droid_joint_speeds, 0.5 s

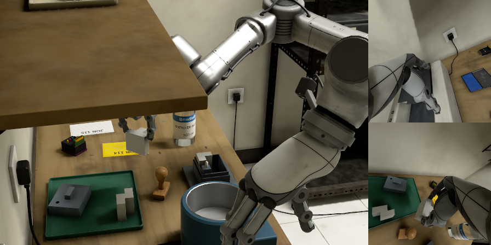R joints 55 94 -60 107 59 -82 96, 591 -623 168, 0 -1 -100, 44 -90 1, 36, tips 12 11 134, 17 79 135, 7 47 76, -11 44 68. L joints 102 36 -63 78 -110 90 -118, 673 -27 318, 0 0 -100, -100 0 0, 104, tips 9 10 133, 25 -112 135, 6 -113 135, -11 -113 131. Torso joints 633. Base. Camera 1039 397 773, -44 -77 -47, -87 49 0

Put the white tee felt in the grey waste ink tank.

[-0.17, 0.38, 0.02, 0.28, 0.10, 0.64, -0.53, 0.69, 0.000, 0.000, 0.000, 0.000, 0.000, 0.000, 0.000, 0.000, 0.000, 0.000, 0.000, 0.000, 0.00, 0.00, 0.00, 0.00, 0.00, 0.00, 0.00, 0.00, 0.000, 0.000, 0.000, 0.000, 0.000, 0.000, 0.000, 0.000, 0.000, 0.000, 0.000, 0.000, 0.000, 0.000, 0.000, 0.000]
